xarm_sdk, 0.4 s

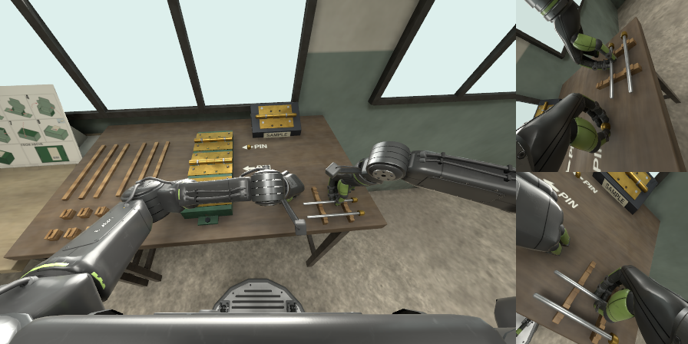R 379 -248 845, -31 -2 -95, 95 8 -31, 4, tips 15 38 124, 24 56 125, 6 56 125, -10 40 61, -21 40 55. L 391 -88 837, 22 14 -97, -57 82 -1, 9, tips 16 -37 123, 24 -61 125, 6 -61 124, -10 -41 56, -22 -41 51. Base. Head 0 50. Camera 99 -2 1319, 64 0 -77, 0 -100 0
right.set_servo_cartesian([379.3, -248.0, 845.0, -162.0, -0.2, 94.6])
right.set_gripper_position(31)
right.move_thumb(15.1, 37.7, 123.8)
right.move_index(23.8, 56.0, 125.2)
right.move_middle(5.9, 56.5, 124.7)
right.move_ring(-9.5, 40.3, 60.9)
right.move_little(-20.7, 39.5, 55.3)
left.set_servo_cartesian([390.7, -87.7, 836.8, -179.7, 15.1, -145.2])
left.set_gripper_position(84)
left.move_thumb(15.7, -36.6, 122.8)
left.move_index(23.6, -61.3, 124.8)
left.move_middle(6.3, -60.9, 124.2)
left.move_ring(-10.1, -41.5, 56.4)
left.move_little(-21.6, -41.4, 51.5)
base.move(0.0, 0.0, 0.0)
head.move(-0.1, 49.9)

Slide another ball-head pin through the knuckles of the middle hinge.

right.set_servo_cartesian([380.4, -248.0, 857.7, -162.1, -0.2, 94.6])
right.set_gripper_position(0)
right.move_thumb(16.0, 47.6, 120.0)
right.move_index(22.8, 51.1, 123.6)
right.move_middle(6.3, 52.2, 122.5)
right.move_ring(-9.5, 41.2, 56.6)
right.move_little(-21.0, 40.6, 52.2)
left.set_servo_cartesian([390.6, -87.6, 850.5, -179.8, 15.2, -145.2])
left.set_gripper_position(0)
left.move_thumb(16.0, -42.9, 120.7)
left.move_index(23.2, -58.3, 123.7)
left.move_middle(6.2, -57.7, 123.1)
left.move_ring(-10.6, -43.2, 55.6)
left.move_little(-21.2, -41.5, 51.3)
base.move(-0.1, -0.2, 0.0)
